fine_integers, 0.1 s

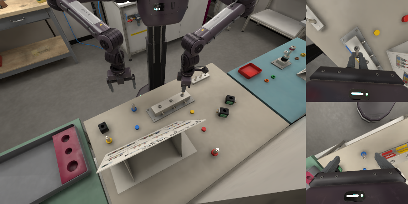R 443 -294 1002, 0 0 -100, 0 100 0, 110. L 484 40 964, 0 0 -100, 95 -32 0, 11. Base. Camera 1006 -223 1620, -58 9 -81, 18 98 -2
44298,-29435,100184,-13,-31377,-23,11000,48397,3952,96365,-25544,-18237,-63,1051,0,0,0

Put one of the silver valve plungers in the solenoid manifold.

44328,-29308,100182,-9,-31390,20,11000,48360,3983,96095,-25570,-18241,-54,0,2,6,2
